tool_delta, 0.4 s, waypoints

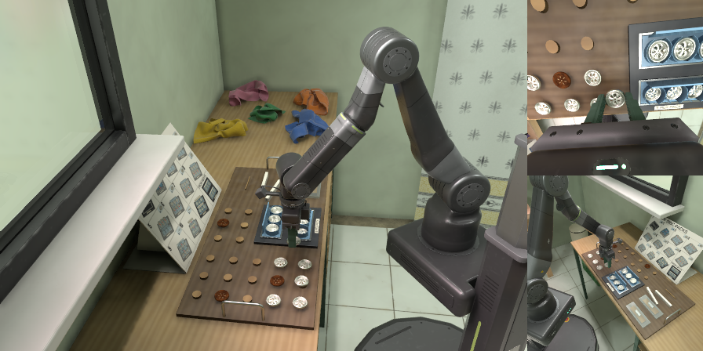R 42 862 1027, 0 100 0, 16 0 99, 37. Base. Camera 938, -3 53 84, 100 5 0

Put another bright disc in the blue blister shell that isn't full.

R481573507500500500498 B500500500
